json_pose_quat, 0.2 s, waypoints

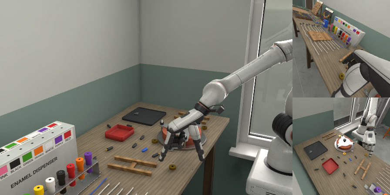R 415 326 68, -9 19 -98, 84 54 3, 98, tips 21 -15 175, 22 146 177, 9 62 105, -14 57 94, -31 55 85. Base. Camera 47 1217 648, 48 -81 -33, -86 -50 -1
{"arm": {"position": [0.415, 0.326, 0.068], "rotation": [0.086, -0.478, -0.872, -0.064], "gripper": 0.098, "thumb": [0.021, -0.015, 0.175], "index": [0.022, 0.146, 0.177], "middle": [0.009, 0.062, 0.105], "ring": [-0.014, 0.057, 0.094], "little": [-0.031, 0.055, 0.085]}, "base": [0.000, 0.000, 0.000]}

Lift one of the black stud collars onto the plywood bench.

{"arm": {"position": [0.416, 0.326, 0.078], "rotation": [0.085, -0.478, -0.872, -0.064], "gripper": 0.082, "thumb": [0.021, -0.002, 0.176], "index": [0.022, 0.134, 0.178], "little": [-0.030, 0.055, 0.085]}}
